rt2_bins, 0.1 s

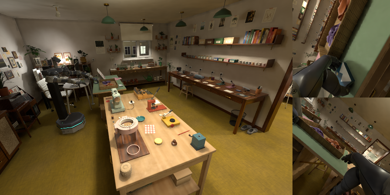R 469 -181 113, 40 14 -91, 85 31 42, 96, tips 15 -12 123, 21 106 124, 4 106 125, -13 107 122, -28 104 102. L 567 367 16, 4 34 -94, -99 11 0, 67, tips 15 -6 124, 21 -88 125, 4 -88 126, -12 -85 122, -28 -86 109. Base. Camera 1269 -2462 787, 14 91 -40, 99 -17 -2

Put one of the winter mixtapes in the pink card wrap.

0 128 128 128 128 128 128 0 128 128 128 128 128 128 128 128 128 128 128 128 128 128 128 128 128 128 128 128 128 117 128 122 128 128 131 128 128 130 128 128 128 128 128 128 128 128 128 128
